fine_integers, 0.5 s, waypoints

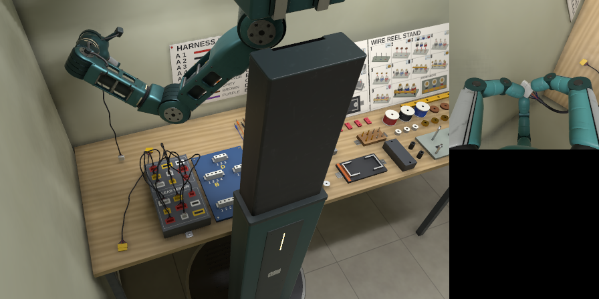R 470 344 1184, 61 -19 -77, -73 23 -64, 17, tips 0 -9 129, 18 10 136, -18 10 136. Base. Camera -630 386 1924, 61 -26 -75, -38 -93 2
46967,34358,118400,-15470,21149,-7614,1692,0,-870,12929,1784,1030,13640,-1816,1049,13611,0,0,0

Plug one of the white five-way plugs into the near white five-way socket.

46965,34357,118406,-15471,21150,-7610,224,0,-883,12941,-29,22,12168,-16,48,12152,1,-2,0
